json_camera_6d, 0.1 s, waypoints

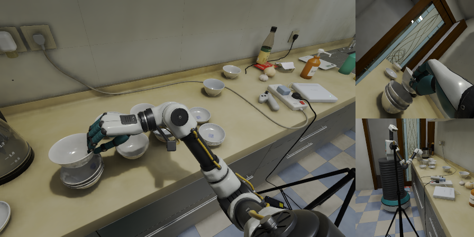R -220 80 463, -75 61 25, -55 -36 -76, 0, tips 19 41 123, 21 56 125, 4 48 125, -13 48 121, -28 49 109. Base. Head -38 37. Camera 1384, 5 -75 -66
{"arm": {"position": [-0.220, 0.080, 0.463], "rotation": [0.370, 0.706, -0.604, -0.548, -0.360, -0.755], "gripper": 0.000, "thumb": [0.019, 0.041, 0.123], "index": [0.021, 0.056, 0.125], "middle": [0.004, 0.048, 0.125], "ring": [-0.013, 0.048, 0.121], "little": [-0.028, 0.049, 0.109]}, "base": [0.000, 0.000, 0.000], "head": [-0.661, 0.644]}

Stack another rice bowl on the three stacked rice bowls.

{"arm": {"position": [-0.225, 0.117, 0.486], "rotation": [0.355, 0.765, -0.537, -0.541, -0.300, -0.785], "gripper": 0.000, "thumb": [0.011, 0.071, 0.106], "index": [0.019, 0.033, 0.113], "middle": [0.005, 0.037, 0.119], "ring": [-0.012, 0.045, 0.119], "little": [-0.028, 0.049, 0.109]}, "base": [0.000, 0.000, 0.000], "head": [-0.650, 0.645]}
